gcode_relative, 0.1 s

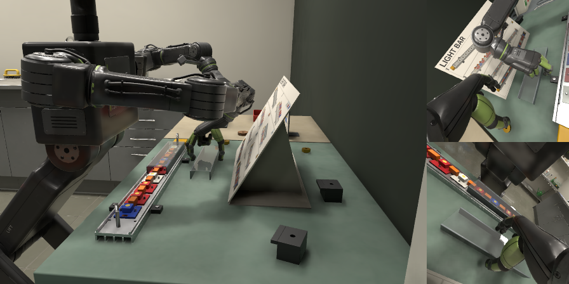R 309 137 28, 0 0 -100, -100 0 0, 71, tips 15 3 124, 24 90 126, 7 90 125, -10 40 66, -21 39 59. L 328 296 144, 0 0 -100, -76 65 0, 71, tips 14 -4 124, 24 -90 125, 6 -90 126, -10 -40 66, -21 -39 59. Base. Camera 457 -873 368, -12 95 -28, 99 12 0

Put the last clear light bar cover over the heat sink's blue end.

T1 G91 G1 X0.2 Y0.1 Z-0.3 A0.0 B0.0 C0.0 S61.8
T1 M100 (thumb) 0.0 3.1 0.0
T1 M100 (index) 0.0 -2.0 0.0
T1 M100 (middle) -0.5 -2.5 0.0
T2 G91 G1 X0.0 Y0.0 Z0.0 A0.0 B0.0 C0.0 S70.9
